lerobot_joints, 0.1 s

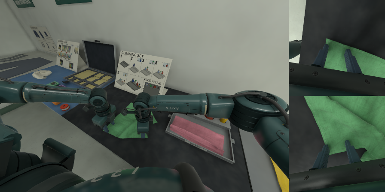R joints 88 -8 -104 85 -92 76 -17, 356 129 16, 1 1 -100, 93 36 1, 40. L joints 103 76 -124 129 78 -72 -38, 321 311 14, -1 1 -100, 100 -3 -1, 40. Torso joints 337. Base. Camera 109 30 475, 72 27 -64, 35 -94 0
{"right_j1.pos": 87.5, "right_j2.pos": -8.4, "right_j3.pos": -103.6, "right_j4.pos": 84.8, "right_j5.pos": -91.7, "right_j6.pos": 76.3, "right_j7.pos": -17.2, "right_grip.pos": 36, "left_j1.pos": 102.5, "left_j2.pos": 76.3, "left_j3.pos": -123.7, "left_j4.pos": 129.4, "left_j5.pos": 78.1, "left_j6.pos": -72.5, "left_j7.pos": -37.6, "left_grip.pos": 37, "t1.pos": 336.6, "forward.pos": 0.0, "left.pos": 0.0, "turn_left.pos": 0.0}

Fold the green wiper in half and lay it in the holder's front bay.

{"right_j1.pos": 87.4, "right_j2.pos": -8.5, "right_j3.pos": -103.8, "right_j4.pos": 84.7, "right_j5.pos": -91.8, "right_j6.pos": 76.2, "right_j7.pos": -17.7, "right_grip.pos": 36, "left_j1.pos": 102.3, "left_j2.pos": 76.2, "left_j3.pos": -123.7, "left_j4.pos": 129.3, "left_j5.pos": 77.9, "left_j6.pos": -72.3, "left_j7.pos": -37.3, "left_grip.pos": 37, "t1.pos": 336.6, "forward.pos": 0.0, "left.pos": 0.1, "turn_left.pos": 0.0}
